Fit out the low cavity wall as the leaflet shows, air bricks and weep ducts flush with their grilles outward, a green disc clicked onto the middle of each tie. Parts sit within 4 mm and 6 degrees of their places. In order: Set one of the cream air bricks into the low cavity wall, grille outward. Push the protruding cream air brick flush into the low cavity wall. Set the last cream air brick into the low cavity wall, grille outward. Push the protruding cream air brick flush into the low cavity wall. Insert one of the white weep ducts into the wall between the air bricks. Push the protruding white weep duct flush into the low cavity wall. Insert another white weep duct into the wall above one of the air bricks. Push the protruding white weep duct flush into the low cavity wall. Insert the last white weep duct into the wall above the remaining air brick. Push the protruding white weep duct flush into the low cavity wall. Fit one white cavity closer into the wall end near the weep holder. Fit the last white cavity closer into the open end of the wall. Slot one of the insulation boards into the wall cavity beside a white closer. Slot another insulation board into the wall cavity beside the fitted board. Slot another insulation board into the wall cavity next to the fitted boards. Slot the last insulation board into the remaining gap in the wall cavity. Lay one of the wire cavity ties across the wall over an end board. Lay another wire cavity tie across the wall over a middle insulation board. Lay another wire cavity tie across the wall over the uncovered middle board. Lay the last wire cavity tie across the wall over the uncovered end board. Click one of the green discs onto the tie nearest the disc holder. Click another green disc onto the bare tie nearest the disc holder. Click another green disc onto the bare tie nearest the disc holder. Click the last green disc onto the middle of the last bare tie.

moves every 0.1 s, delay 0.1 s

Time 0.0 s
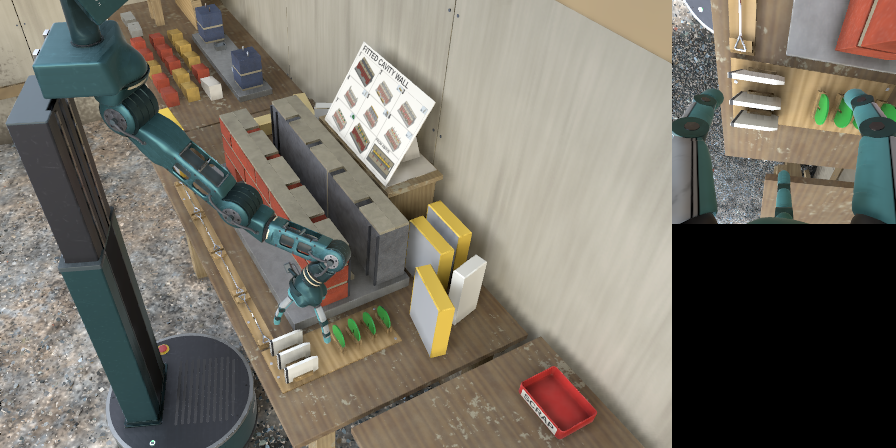C542 R488824515500600500599500511148t500416653i573542653m427542653e447746540

hold
R506497496499503498500t500506500i495497500m505497500
R515493490498506494500t500512500i490494500m510494500
R522488485498510490500t500511500i490494500m510494500
R525487485499513488500t500509500i491495500m509495500
R526484486500514487500t500506500i491495500m509495500
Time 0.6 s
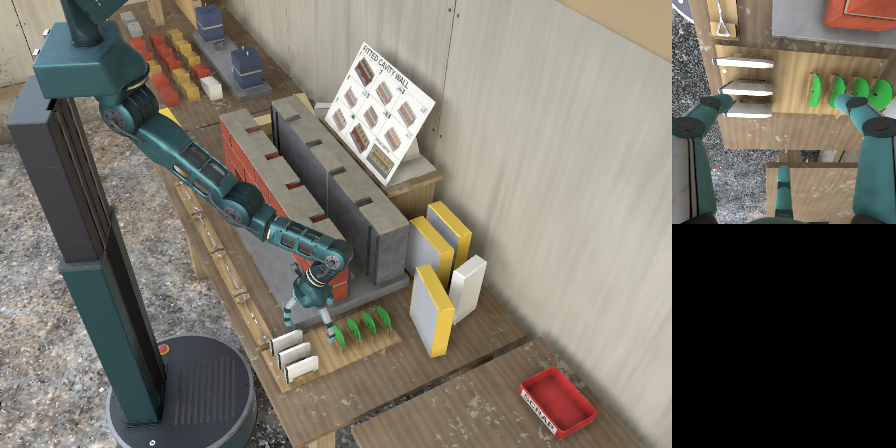C542 R496820510512599497599488498125t500429653i561535653m439535653e449742537

R525484489500514487500t500505500i491495500m509495500
R524483492501514488500t500505500i492495500m508495500
R523483494502515488500t500507500i497498500m503498500
R522483495503515488500i501500500m499500500
R521484497503515488500t500507500i487492499m513492499
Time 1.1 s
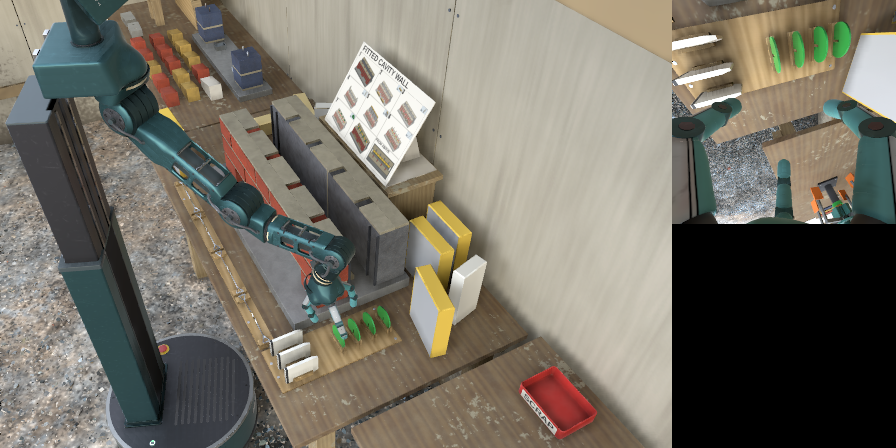C542 R509811506532595494590468472105t500439653i552530653m448530653e448741533

R521482499503515489500t500498500i498499500m502499500
R521482501504515489500t500500499i499500500m501500500
R522481502505515489500t500501500i505503500m495503500
R522481504505515490500
R523480508506515490500
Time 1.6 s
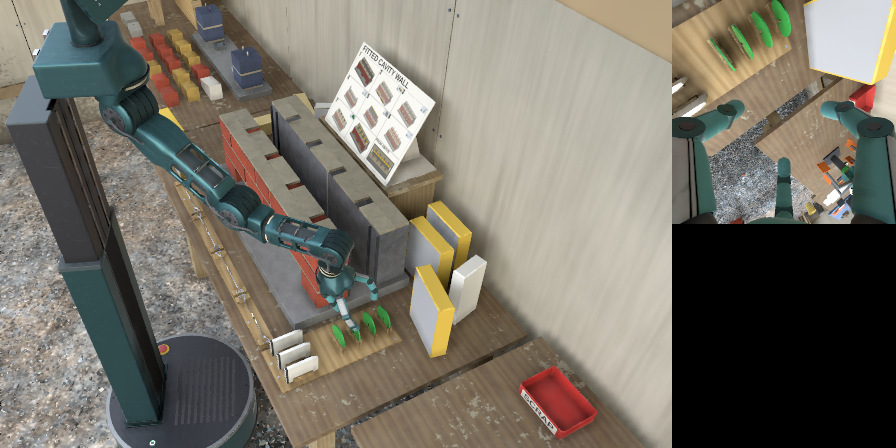C542 R521801506547588489572455447099t500441653i550529653m450529653e448741533

R524480514507515491500
R520482525508515492500
R516485537509515493500
R510490546509513495500
R509490551509510498500
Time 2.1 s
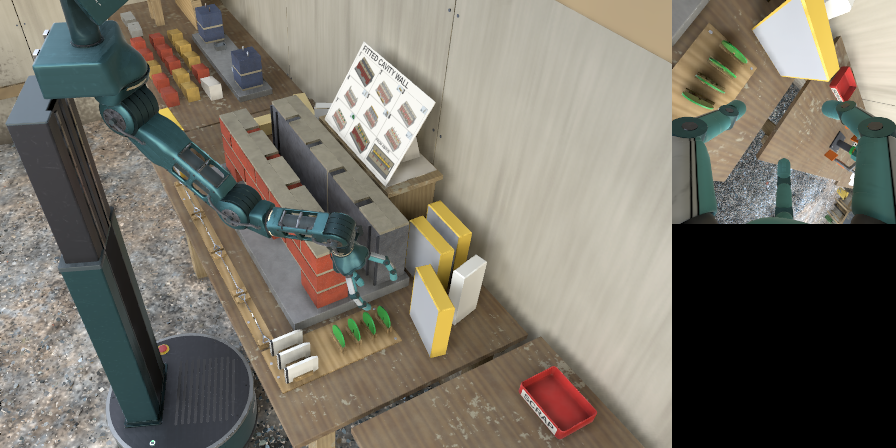C542 R531793521555583488548457424099t500442653i550529653m450529653e447746539

R511489552508506502500
R515486550507503505500
R519482548505500507500
R521478546504498508500
R520474545502496508500
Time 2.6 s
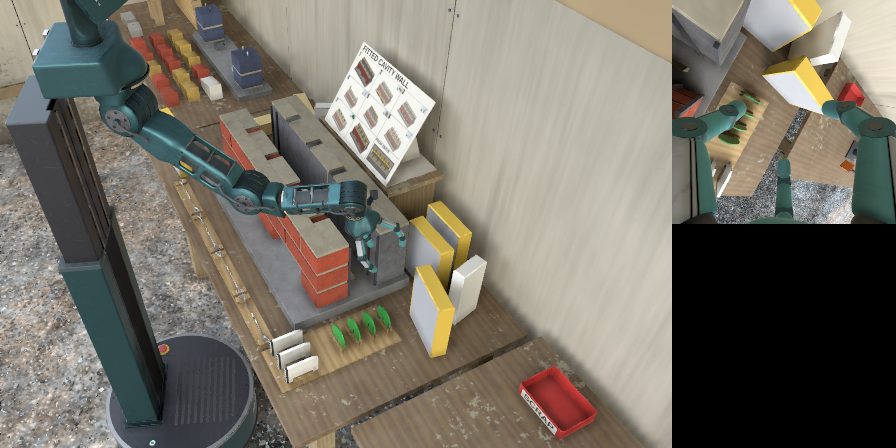C542 R538785547546588494548469418099t500442653i550529653m450529653e456738549

R517470544501496507500
R513470541501497505500
R509473535501499503500
R505481524
R503491510500500501500
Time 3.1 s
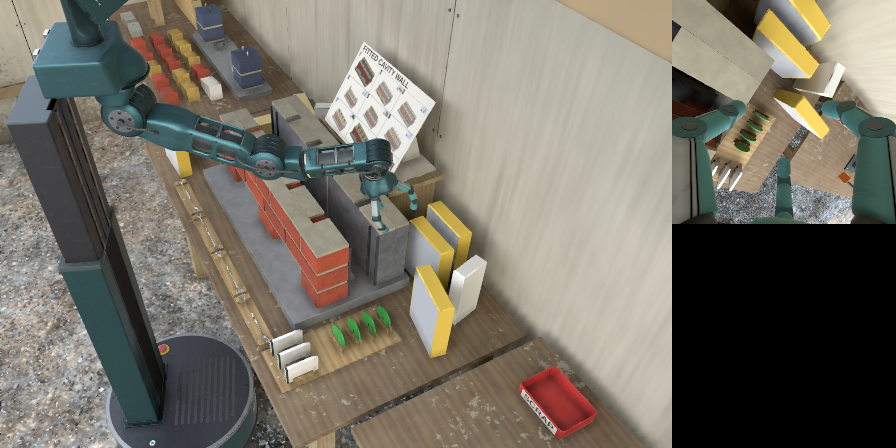C542 R544772565539592497553474419099t500442653i550529653m450529653e465722557

hold
R500500499
hold
hold
R500500500
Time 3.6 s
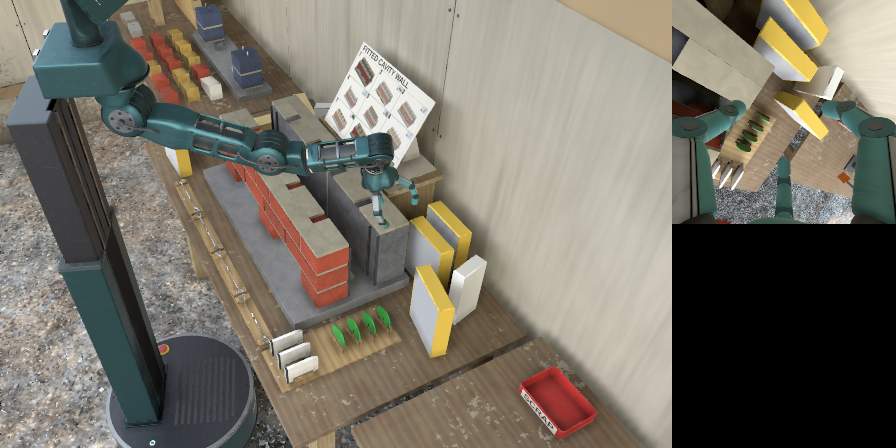C542 R544771567538592497553475419100t500442653i550529653m450529653e466719559

B499500502
B498500506
B495500513
B493500520
R499499502 B490500527
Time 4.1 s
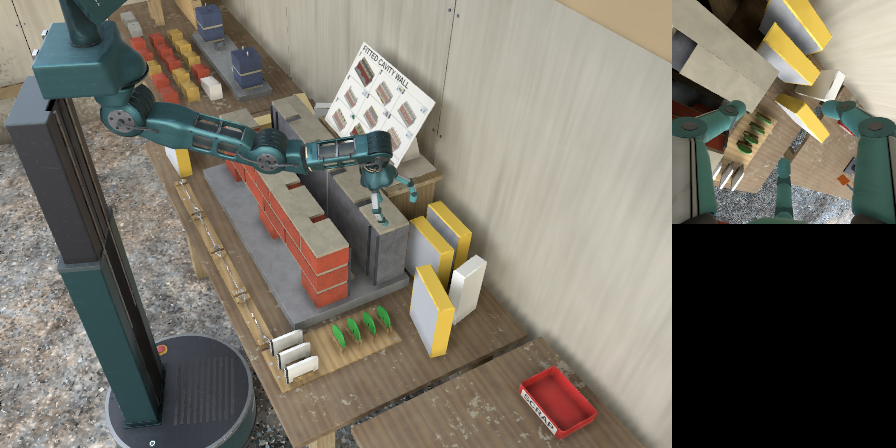C542 R543771572538592498556475421100t500442653i550529653m450529653e464719562

B488500533
B486499539
B484499545
B482499550
B480499555
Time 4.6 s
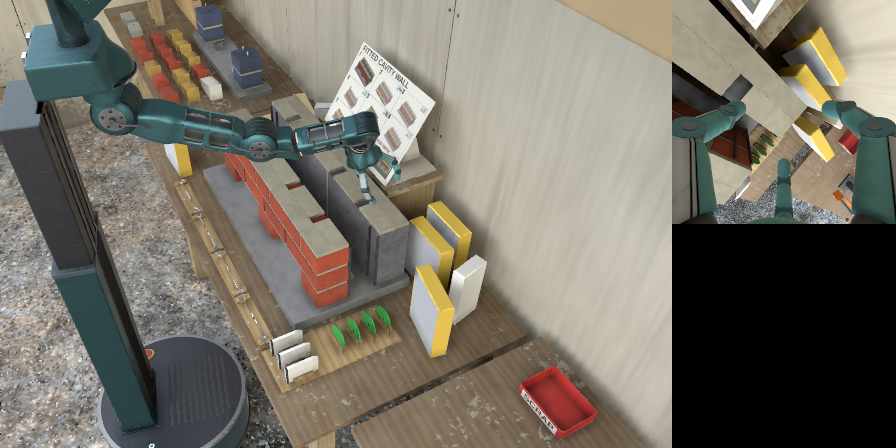C542 R532771597538592503567475430100t500442653i550529653m450529653e456719575

B478499561
R499499501500499500500 B476499565
B474498570
B473498574
R499500500 B472498577
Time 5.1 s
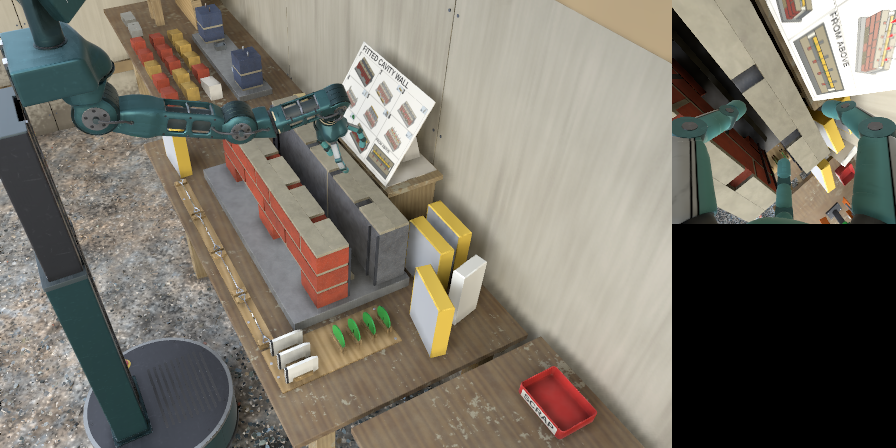C542 R506771634536592513582475449100t500442653i550529653m450529653e438719594

B471498578
B470498583
R499500499 B469497585
B468497587
B467497587
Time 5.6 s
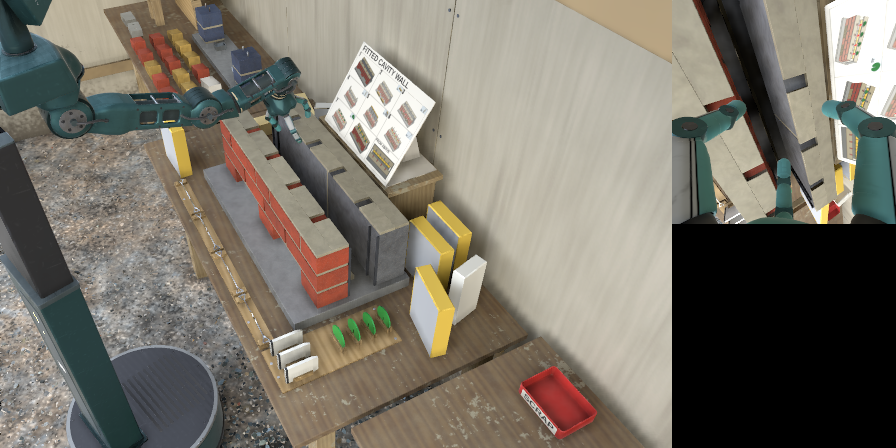C542 R463771668531592523594475476100t500442653i550529653m450529653e409719610

B468497587
B468497588
R501500500 B468497588
B468497586
B468497585
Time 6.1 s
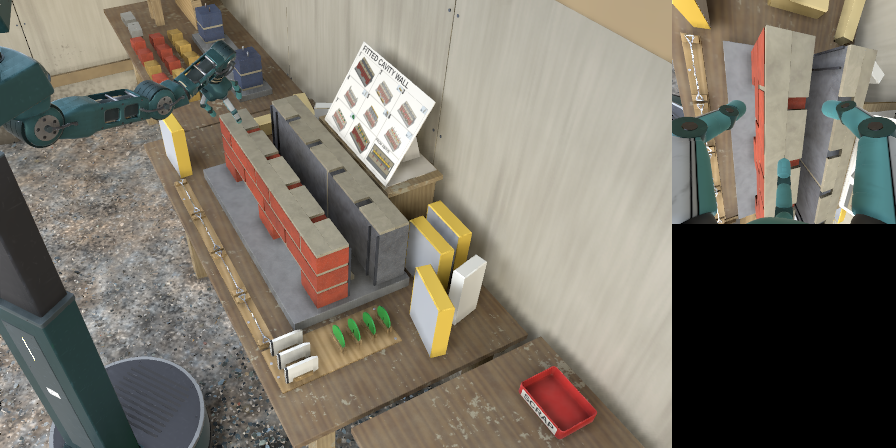C542 R408771689522592532597475507100t500442653i550529653m450529653e376719617

B469497583
B470497581
B471497578
B472497575
B474497571
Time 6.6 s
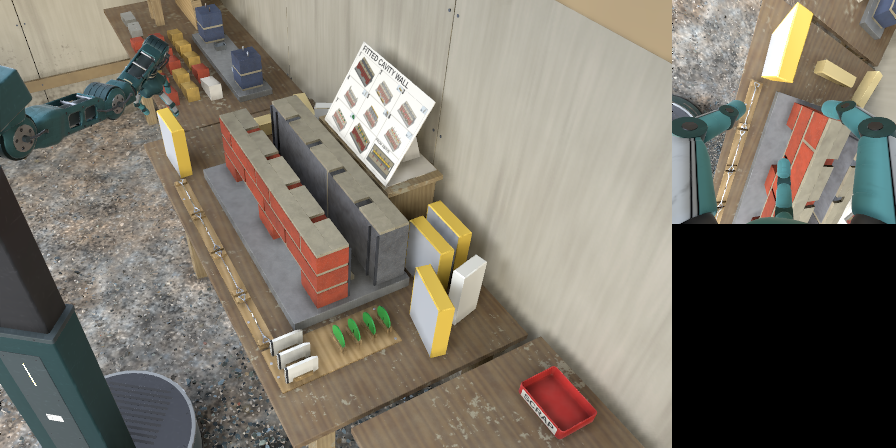C542 R353771692512592537590475535100t500442653i550529653m450529653e344719614

R501500500 B476498566
R501500500 B477498562
B478498558
R501500500 B480498555
B483498549
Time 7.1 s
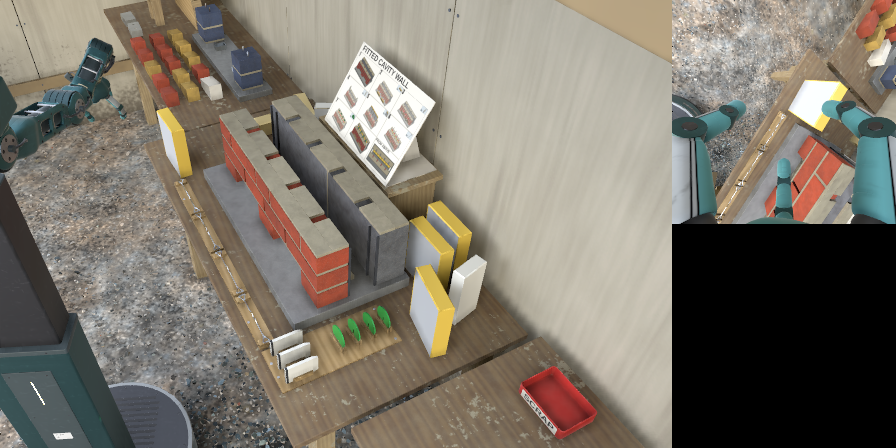C542 R313771683503592538580475554100t500442653i550529653m450529653e321719605

R501500500 B485498543
B487498537
R501501501 B489499530
R502500501 B491499524
B493499519
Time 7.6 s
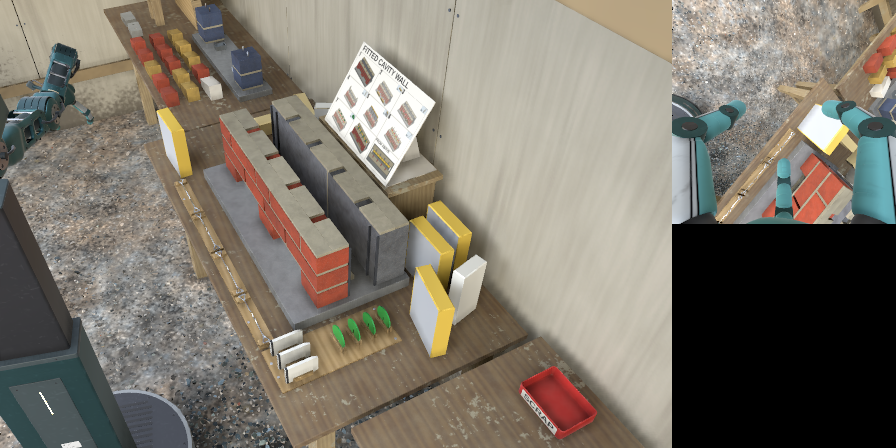C542 R292771675498592539573475564100t500442653i550529653m450529653e310719598

B496499513
B499499507
B503499502
B508499497
R501501501 B515499493
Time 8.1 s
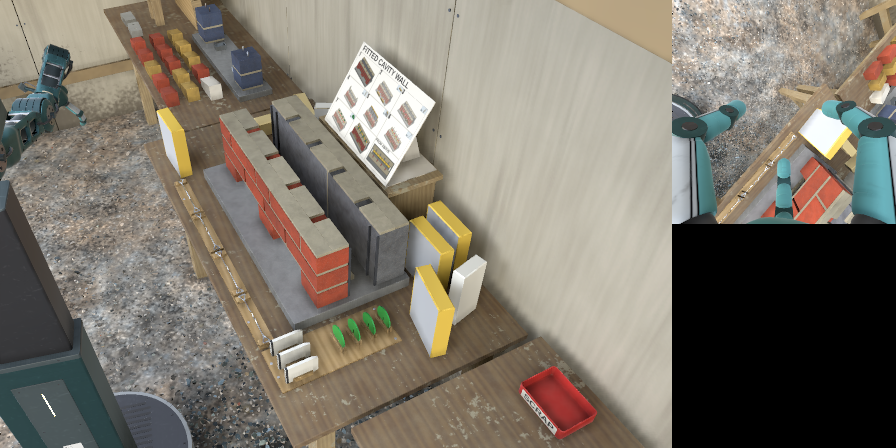C542 R291770674498592539572475564100t500442653i550529653m450529653e309719598

B522499491
R500501502500501500500 B528499489
R499502503 B534499486
B540499482
B546499479
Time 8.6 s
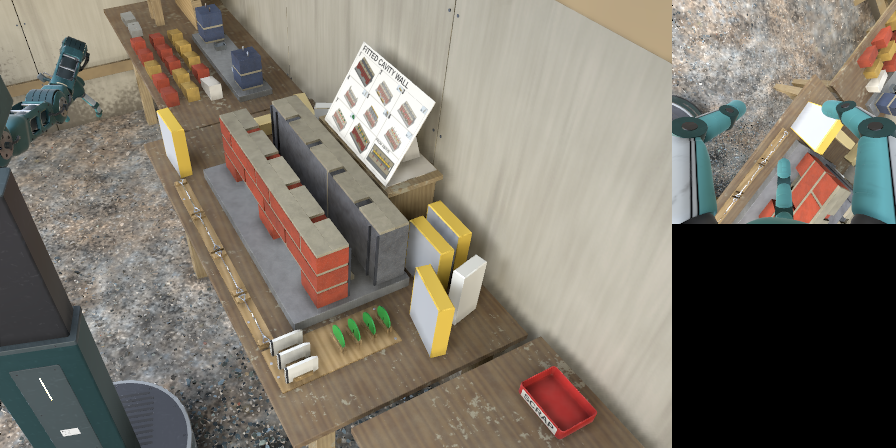C542 R300771689501592539577475559100t500442653i550529653m450529653e313720609

R501500501 B551499475
B556499470
R502501502 B560499466
B563499463
B567498459
